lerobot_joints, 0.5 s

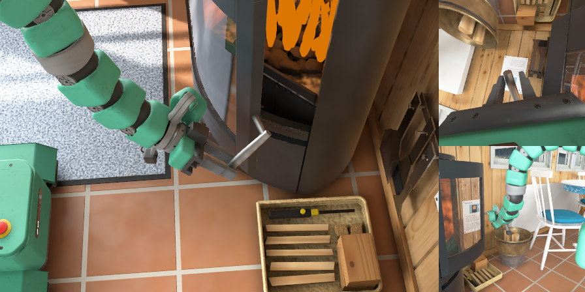R joints 22 24 -25 24 45 -15 -22, 739 -89 530, 80 -29 -53, 8 92 -38, 30. Torso joints 136. Camera 710 -600 1532, 1 49 -87, 100 -7 -2
{"j1.pos": 22.0, "j2.pos": 24.3, "j3.pos": -25.0, "j4.pos": 23.5, "j5.pos": 44.5, "j6.pos": -14.7, "j7.pos": -22.1, "grip.pos": 28, "t1.pos": 135.6}

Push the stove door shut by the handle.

{"j1.pos": 22.0, "j2.pos": 24.2, "j3.pos": -25.1, "j4.pos": 23.5, "j5.pos": 44.4, "j6.pos": -14.6, "j7.pos": -21.9, "grip.pos": 0, "t1.pos": 135.6}
